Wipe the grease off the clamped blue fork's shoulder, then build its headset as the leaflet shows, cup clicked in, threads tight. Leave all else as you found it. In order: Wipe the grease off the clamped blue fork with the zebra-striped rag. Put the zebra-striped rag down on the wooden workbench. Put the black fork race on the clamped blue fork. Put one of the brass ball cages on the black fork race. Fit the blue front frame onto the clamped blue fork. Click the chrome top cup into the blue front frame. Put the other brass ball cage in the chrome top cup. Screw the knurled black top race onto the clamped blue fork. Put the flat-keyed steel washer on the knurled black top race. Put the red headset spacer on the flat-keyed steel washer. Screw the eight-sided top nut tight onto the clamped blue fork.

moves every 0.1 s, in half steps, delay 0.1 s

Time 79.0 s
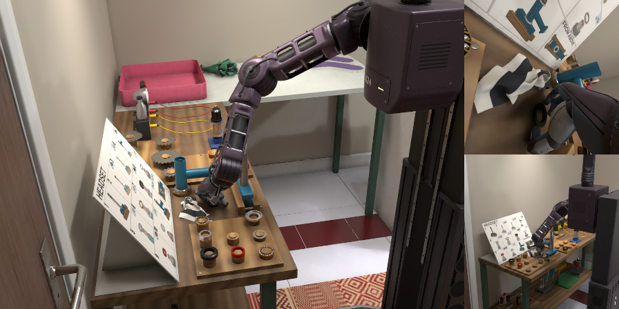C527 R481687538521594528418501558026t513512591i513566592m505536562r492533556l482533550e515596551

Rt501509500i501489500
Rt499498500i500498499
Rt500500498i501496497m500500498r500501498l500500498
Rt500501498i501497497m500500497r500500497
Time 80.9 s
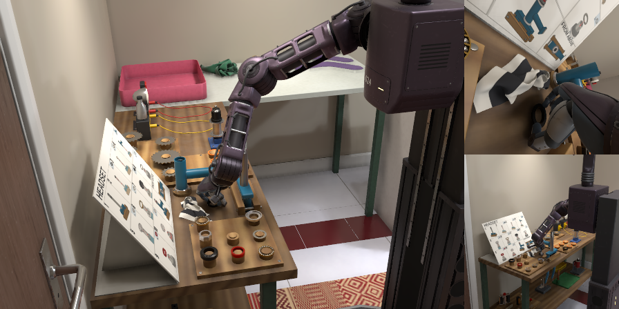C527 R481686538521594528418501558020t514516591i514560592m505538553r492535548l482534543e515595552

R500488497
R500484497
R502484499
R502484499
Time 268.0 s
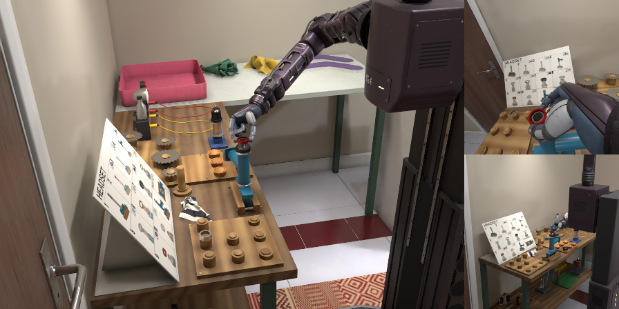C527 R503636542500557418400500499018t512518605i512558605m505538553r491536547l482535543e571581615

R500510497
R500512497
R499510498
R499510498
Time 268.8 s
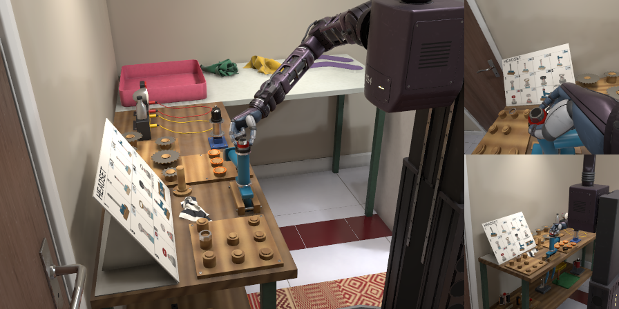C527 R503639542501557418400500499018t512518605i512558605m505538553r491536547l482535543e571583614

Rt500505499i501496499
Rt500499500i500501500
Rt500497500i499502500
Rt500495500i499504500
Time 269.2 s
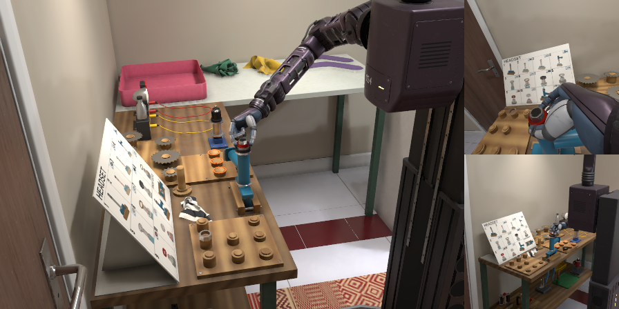C527 R503639542501557418400500499019t512517605i513560605m505538553r491536547l482535543e571583614

Rt501493500i500508500m500499503r500499502l500499501
Rt501495500m500499506r500499505l500498504
Rt501498500i501504500m500498506r500499504l500499503
R499502498t500499500i500502500m500500505l501499505
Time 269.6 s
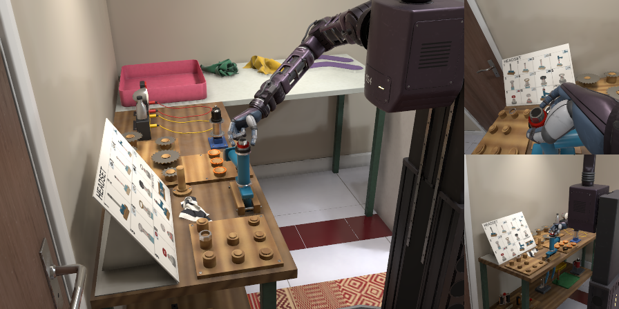C527 R503639542501557418400500499028t513511605i512567605m505537555r492535549l482534544e571583614

R498496514t500498500i500503500m500500504r500500502
R499488534l500499503
R500482548r500500502
R500480548r500500502l500500501e520474509
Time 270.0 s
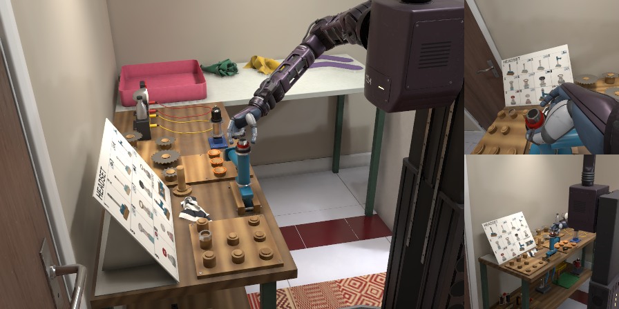C527 R503638545500557418400500499031t513509605i512570605m505536561r492534552l482533549e573582615

R499486534m500500501e513478507
R498494514r500500502
hold
hold
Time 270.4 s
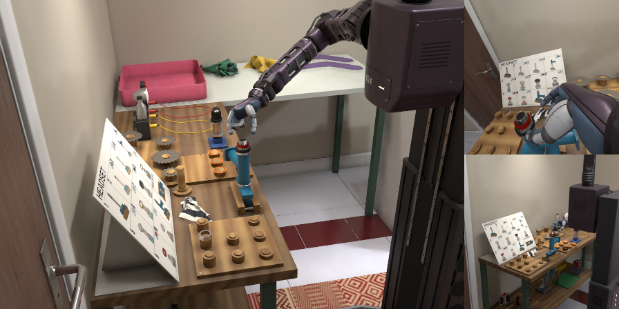C527 R503635552501557418400500499032t513508605i512570605m505536562r492534554l482533550e576578616

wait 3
Rt500499500i501502500m500500501
R500502497t500494500i502507501m499502513r500499505l500500502
Rt500487500i503513500m498515532r499503526l501498515
Rt500484499i504513500m498542539r497527544l499512535
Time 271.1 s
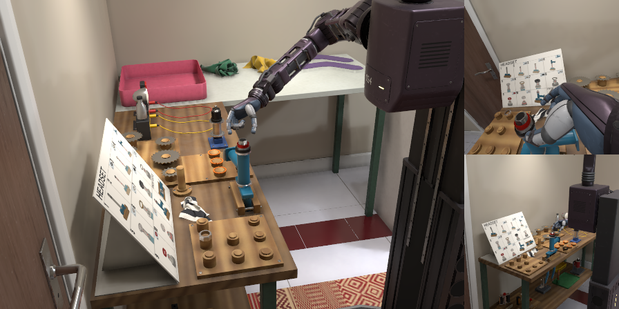C527 R503634552501557418400500499038t513505605i514575606m505536570r492533559l482532551e576579616

Rt500487498i504511498m499549528r498554539l495542537
Rm500535510r499552520l492552522
Rm500519501r500526504l495541502
Rr500511498l499519494
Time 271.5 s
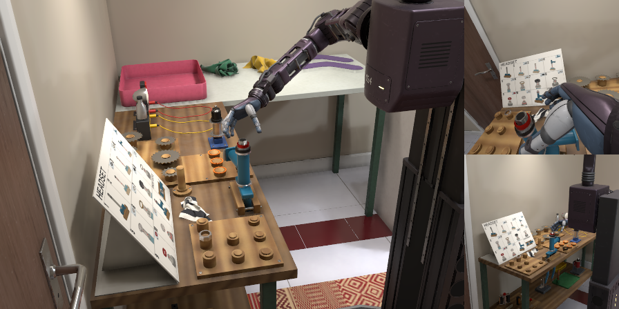C527 R503634552501557418400500499080t513490603i518588604m503584605r489584604l476575591e576579616

Ri500501500r500505499l501508496
hold
hold
hold
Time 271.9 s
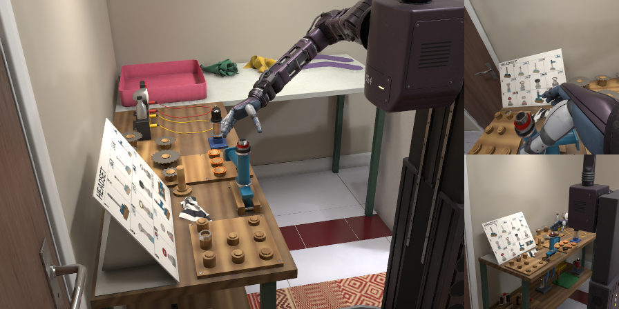C527 R503634552501557418400500499080t513490603i518590604m503590606r489590602l477586587e576579616

hold
R497506474508498501500t500503501i500498501m500498500r500498500l500498501
R494510454514496502500t500517501i500488501m500488499r500488500l500491505
R493508449517496502500m500488500l500492504
R493508462514498502500t500513500i500488500m500488500r500489500l500493503
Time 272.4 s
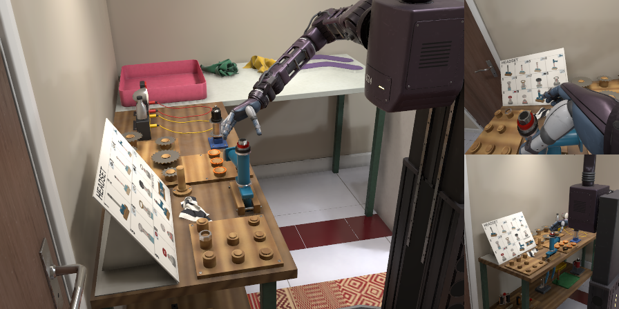C527 R503635550501560420400499498080t513491604i518588605m503588606r490589602l477586587e572577616

R496506470511498501500t500505500i500491500m500489500r500490500l500492502
R498506471510498500500t500503500i500495500m500495500r500496500l500492502
R498506471510500500500i500496500m500496500r500496500
R496506473511500501500t500506500i500499500m500501500r500497500
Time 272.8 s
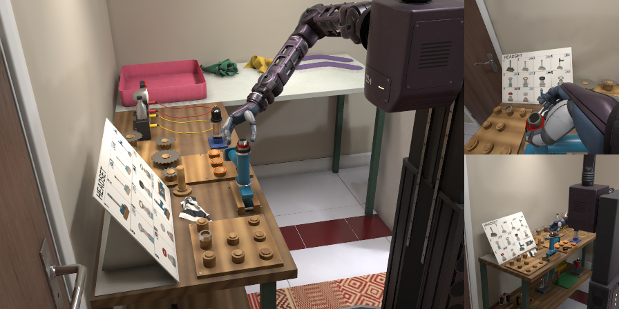C527 R502636542502567426400499496051t513507604i518572605m503572605r490573602l476574591e564574615

R498508471511498501500t500501500m500499500
R495510453517496502500i500499500m500498500
R493514424527496502500m500498500
R491518399535494503500e432560457
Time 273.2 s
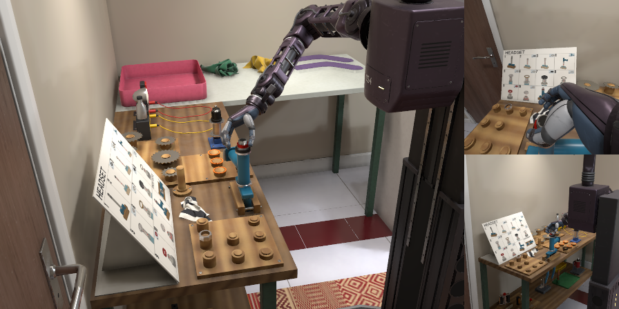C527 R501638536501572431400498496048t513510604i518570605m503571605r490570602l476571592e559575613

R491522389540492502500e421574440
R487524390541492503500
R484526393541492503500
R473534399539494504500
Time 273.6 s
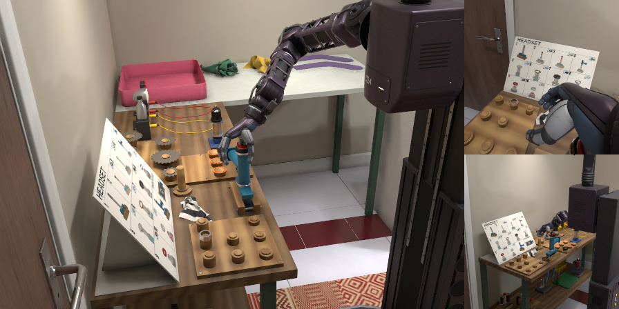C527 R499642518503587450400498491048t513509604i518570605m503570605r490570603l476571592e545588603

R463544402539494504500
R449554410538494503500e420532377
R441560419537494504500e428518378
R437562430534496504500e443512384
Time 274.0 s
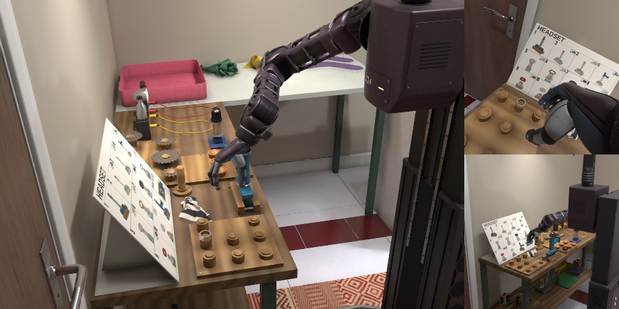C527 R493650500502597474401499486048t513509604i518570605m503570605r490570603l476571592e529599580

R439560436531496503500e460514389
R446552446525496503500e473510402
R459542458520496502500
R474526474512498503500
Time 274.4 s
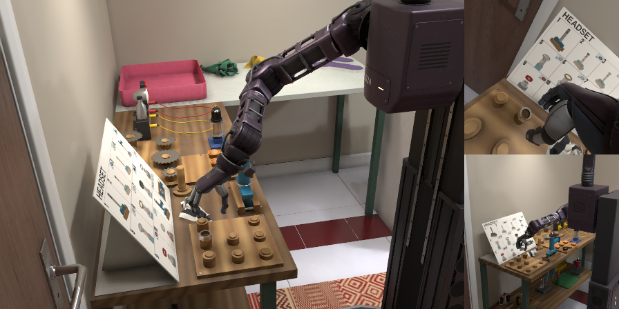C527 R481661488501600495402500482048t513509604i518570605m503570605r490570603l476571592e520601558

R491512489
hold
R503502500
hold
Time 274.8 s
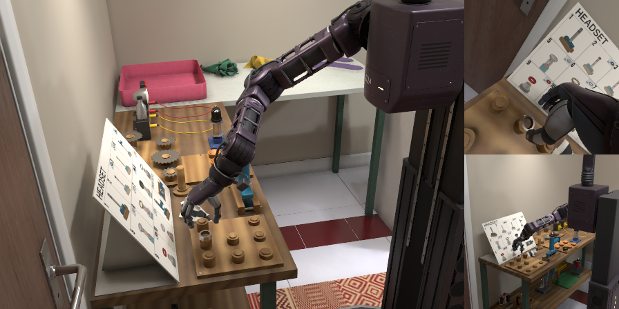C527 R478664485500600501402500481048t513509604i518570605m503570605r490570603l476571592e519602552

hold
hold
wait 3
R503522498
R505542496
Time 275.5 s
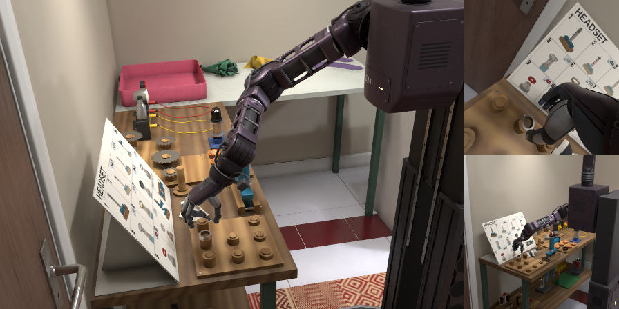C527 R478664485500600500402500481048t513509604i518570605m503570605r490570603l476571592e519602552

R505554496
R505548496
R502532499
hold
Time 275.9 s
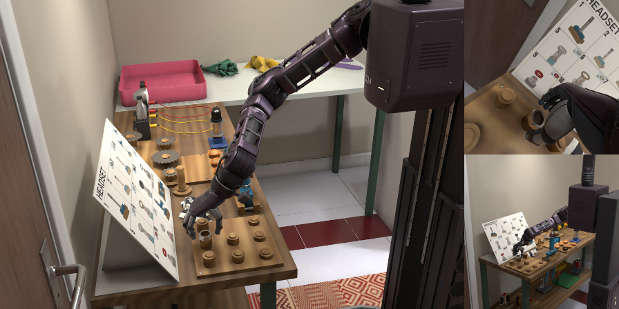C527 R478674484500600500402500482048t513509604i518570605m503570605r490570603l476571592e522606550

hold
hold
Rt500505500i500495500m500495500r500495500l500496500
hold
Rt500505500i500495500m500495500r500495500l500496500
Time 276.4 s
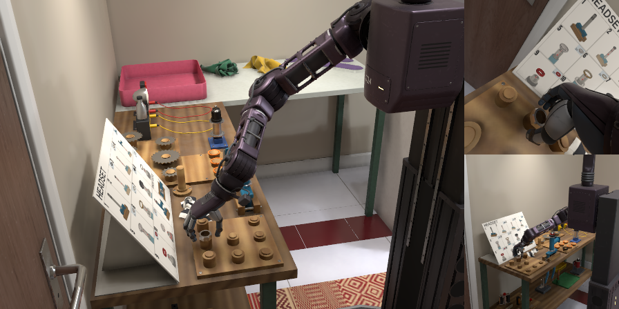C527 R478675485500600500402500481043t513511604i518567605m503567605r490567603l476569592e522607549

Rt500504500i500495500m500495500r500494500l500496500
Rt500504500i500495500m500495500r500494500l500496500
Rt500504500i500495500m500495500r500494500l500496500
Rt500504500i500495500m500495500r500494500l500496500
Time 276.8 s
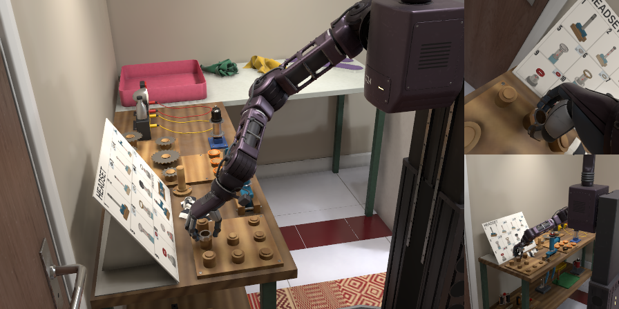C527 R478674485500600500402500481033t513516604i518562605m503562605r490561603l476565592e522607549

Rt500504500i500495500m500495500r500494500l501496500
Rt500499500i500494500m500500499r500494500l501495500
Rt500504499i500498499m500499499l500493500
Rt501512498i500496499m500497499
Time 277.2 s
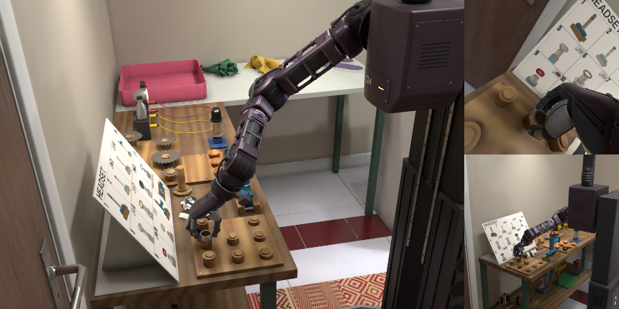C527 R478674485500600500402500481029t513516605i518556606m503559605r490553603l477559592e522607549

Rt501518496i499494498m500495499
Rt501513497i499495498m500496499
Ri500493498m500493498r500499500l500498500
hold
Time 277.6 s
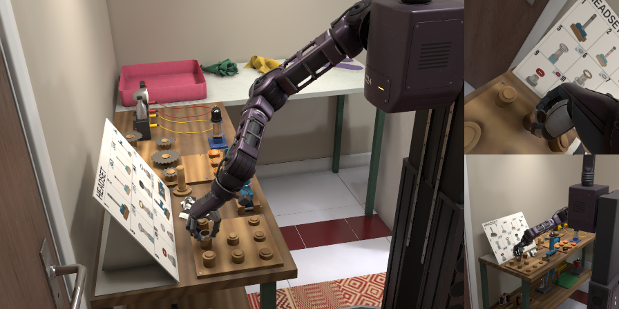C527 R478674485500600500402500481025t513520604i517557605m503559605r490552603l476554592e522607549

Rt500511498
hold
R503498498
R503480498
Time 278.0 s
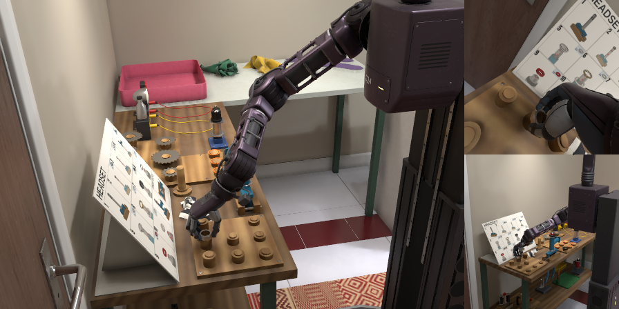C527 R478674485500600500402500481025t513519604i518556605m503558605r490551603l476552592e522607549

R503460500500498500500
R506450511500488500500e483468537
R513452523500478500500e485462555
R517458535500468500500e490460567
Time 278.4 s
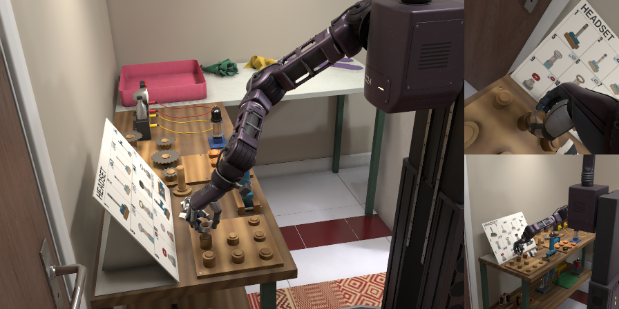C527 R479667486500600500403500477025t513519605i518556605m503558605r490551603l476552592e521604552

R521464539500462500500t500515496m501494498e498460571
R522468541500458500500t500516495i499493498m501493498
R521468539499458498500t500518495i499492498
R522470541499458498500
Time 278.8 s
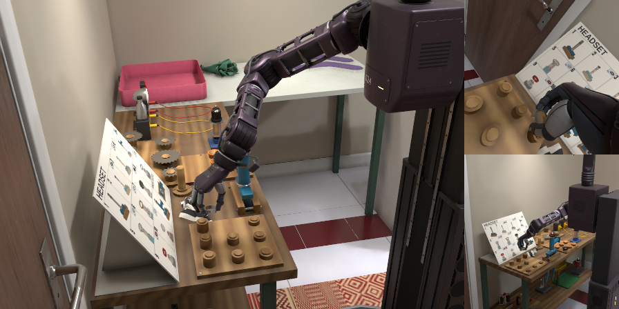C527 R482660493499600500411500454025t513520604i518556605m503559605r490551603l476552592e520597565

R522466541500458500500i499491498
R522468541500460500500
R522468541502458499500
R522470541502458499500
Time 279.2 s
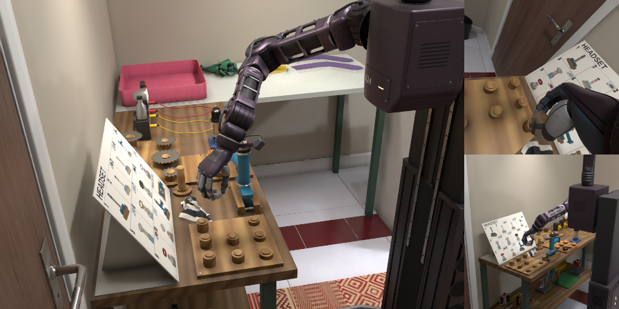C527 R486654502500600500428500431024t513520604i518556605m503559606r490551603l476552592e521588577

R521468542502458499500
R522468541500460500500e507436538
R521468542500460500500
R522468541500458500500
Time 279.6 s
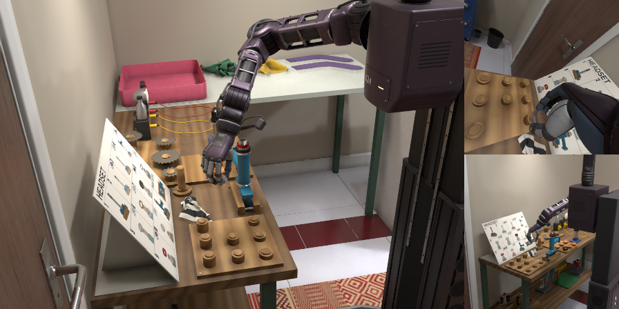C527 R490647510500600500449500414024t512520604i518556605m503559606r490551603l476552592e523577586

R520468541502458499500
R520468541502460499500
R521468539502460499500
R522468541500458500500
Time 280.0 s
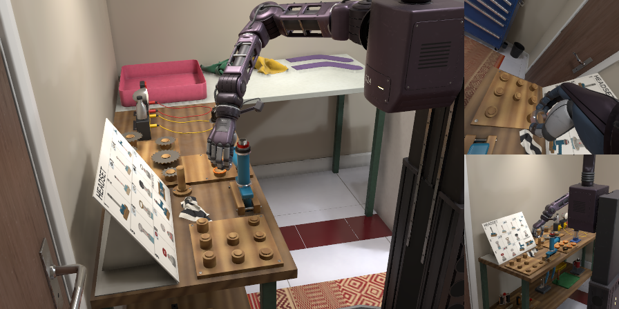C527 R493642517500600500471500404024t512520604i518556605m503559606r490551603l476552592e525567591

R522468541500456500500
R522468541499456498500t502517496m500491497
R524468540500458497500
R523470538500458500500
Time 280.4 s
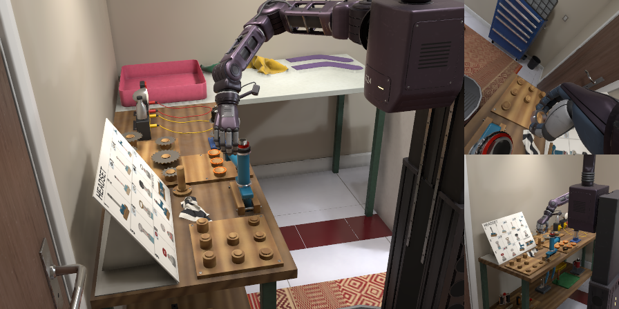C527 R497634527500600500502500400024t513520604i518556605m503559605r490551603l476552592e530565597

R521474539500458500500
R522482541500458500500
R522488541500458500500
R521494539500460500500e509492508
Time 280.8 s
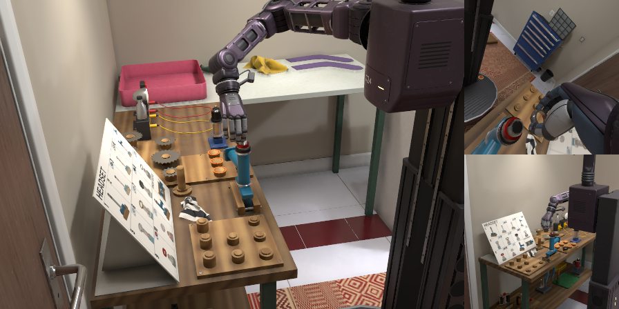C527 R501630535500600500529500404024t513520604i518556605m503558605r490551603l476552592e534564601

R517502535502462499500
R513514526502472499500
R510522515502482499500
R505520506
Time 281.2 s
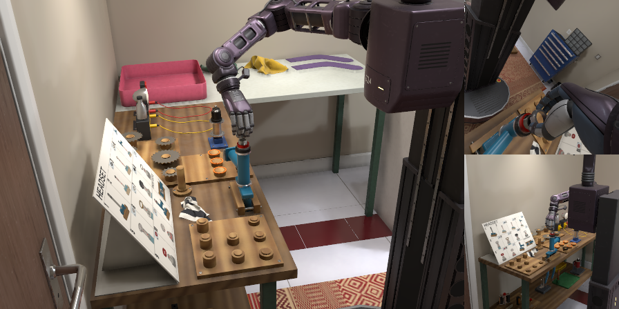C527 R504630541500600499549499413024t513520604i518556605m503558605r490551603l476552592e535564602

R503510500501498502500t500517495m501492497
hold
hold
hold
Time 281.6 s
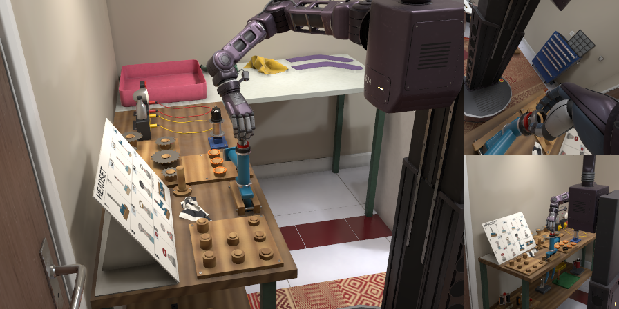C527 R505632542500600500551500414024t513520604i518556605m503558605r490551603l476552592e535565602

hold
R502504499
R503508498
R503510498
R502512496
R500512497
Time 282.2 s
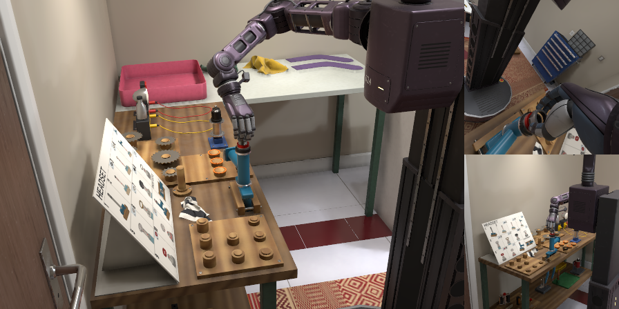C527 R505633542500600500551500414024t513520604i518556605m503558605r490551603l476552592e535565602

R500512497
R502512499
R502512499
hold
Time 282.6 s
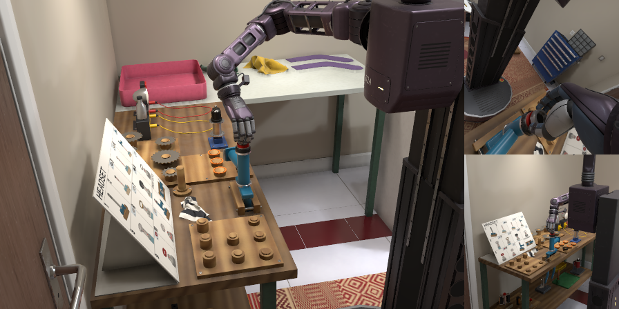C527 R505635541500600500551500414024t513520604i518556605m503559605r490551603l476552592e535566601

R502500499
hold
hold
hold
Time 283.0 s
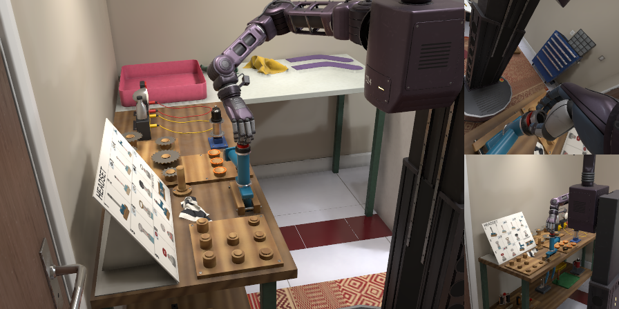C527 R505635541500600500551500414024t513520604i518556605m503558605r490551603l476552592e535566601

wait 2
Rt500510498i500495499m501495499
Rt500502500i500499500m500499500
Rt500498500i500502500m500502500r500502500l500502500
Rt500496500i500504500m500504500r500504500l500504500
Rt500493500i500509500m500508500r500512500l500509500
Rt500491500i500512500m500510500r500515500l500516500
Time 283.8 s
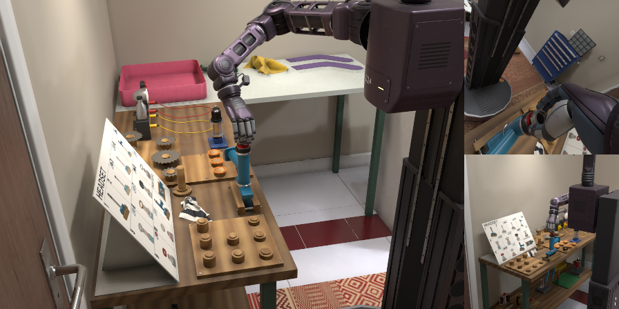C527 R505635542500600500551500414031t513517605i518559606m503562605r490554603l476555592e535566601

Rt500494500i500508500m500506500r500513499l500514500
Rl501509499
hold
Rr500501500
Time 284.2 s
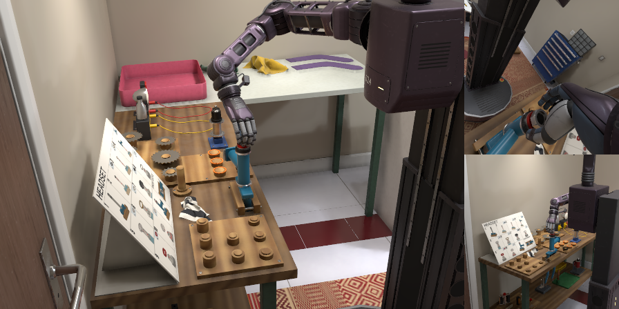C527 R505635542500600500551500414046t513510605i518568606m503569606r490568602l476570592e535566601

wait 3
R518504488
R534506475
R538504467
R529502466
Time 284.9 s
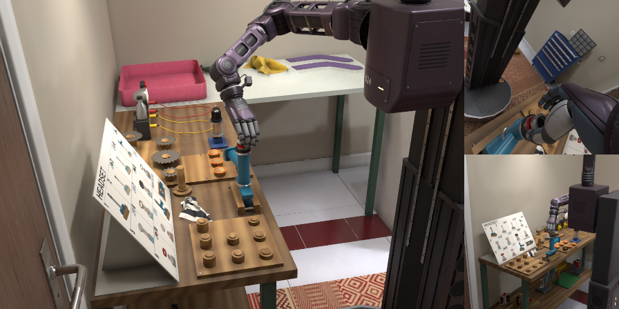C527 R507636540500600500551500414047t513509605i518568606m503569606r489569602l477571591e535566601

R516502462t500505500
R503502459t498508500
R486500463500500500500t496509500
R472500471t492509500
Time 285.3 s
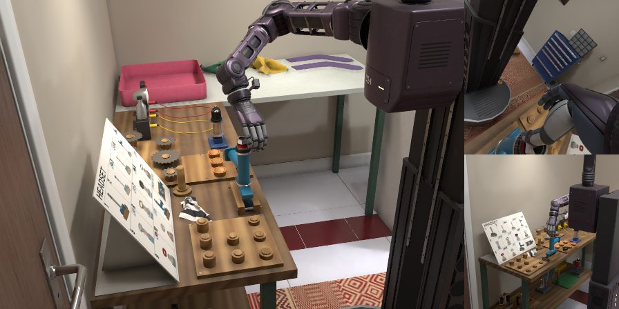C527 R512636534500600500551500414051t519506605i518568606m503569606r489569602l477571591e534567600

R462502487t490504500
R460504504t489499500
R466506522t492494500
R481504533t495490500
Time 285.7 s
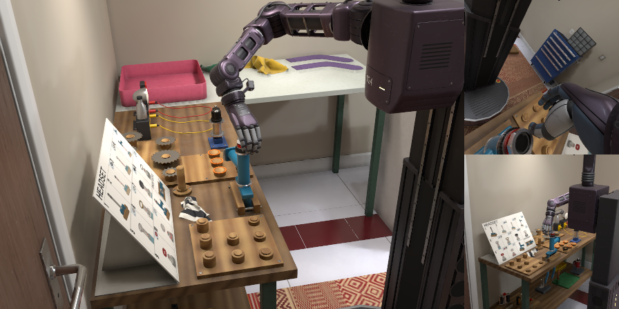C527 R506635530500600500551500414036t512521604i518568606m503569606r489569602l477571591e530567597

R499504537t499487500
R516502533t503487500
R529502523t506490501e522488521
R537502508t509495501e519488518
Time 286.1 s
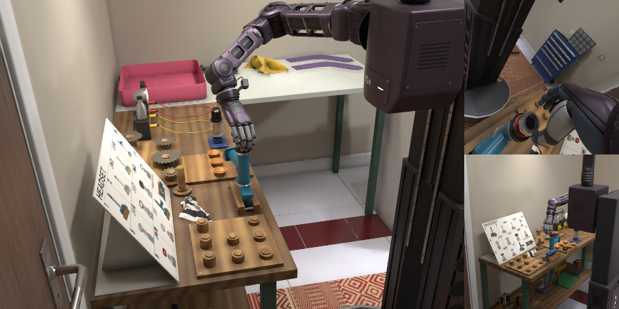C527 R504636536500600500551500414047t503510603i518568606m503569606r489569602l477571591e532568599

R537500491t511500501e516496513
R531500478t510505501e507500505
R519502467t507508501e492500493
R504502461t503510500
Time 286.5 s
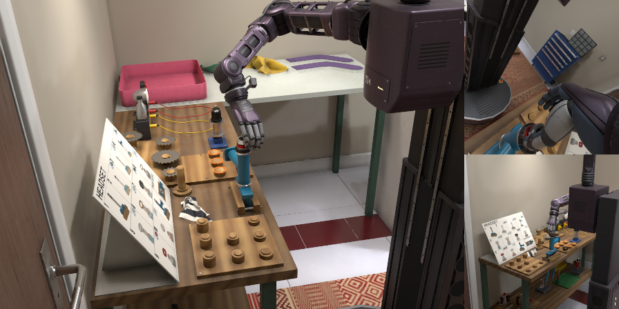C527 R510636537500600500551500414056t514500604i518568606m503569606r489569602l477571591e535567601

R487500464t499512500
R473500473t495511500
R463502489t493507500
R460504504t491501500
